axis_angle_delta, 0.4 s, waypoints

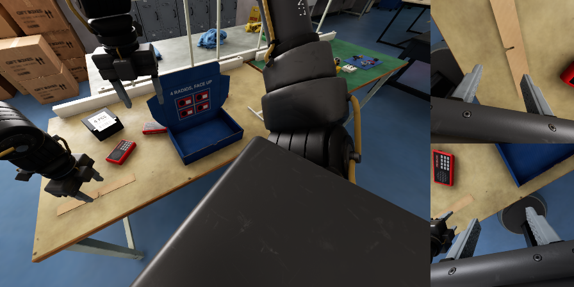R 449 -215 313, 0 0 -100, -64 -77 0, 70. L 531 20 74, -1 0 -100, 62 -79 0, 59. Base. Head -52 51. Camera 97 -60 554, 39 -50 -78, -79 -61 0

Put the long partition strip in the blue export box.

right position: 0.0 0.0 0.0; rotation: 0.52 0.71 -0.47 0.1
left position: 3.1 0.7 -1.3; rotation: 0.01 -0.01 1.00 28.6
base: 0.0 0.0 0.0
